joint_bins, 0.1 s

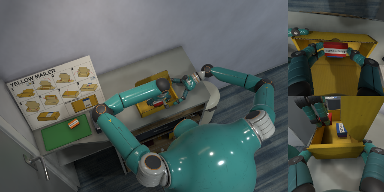R joints 45 53 -49 93 127 -49 11, 445 -62 881, 0 92 -40, 100 1 1, 104, tips 0 -61 146, 12 60 147, -12 61 147. L joints 87 39 -73 111 75 -89 1, 411 32 922, 17 0 -98, -2 100 0, 56, tips 0 35 145, 12 -37 146, -12 -37 146. Torso joints 481. Base. Camera -247 338 2332, 45 -16 -88, -39 -92 -4

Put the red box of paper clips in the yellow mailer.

128 128 128 128 128 128 128 180 128 128 128 128 128 128 128 128 128 125 126 125 126 124 131 128 83 128 128 128 128 128 128 128 128 128 128 128 128 128
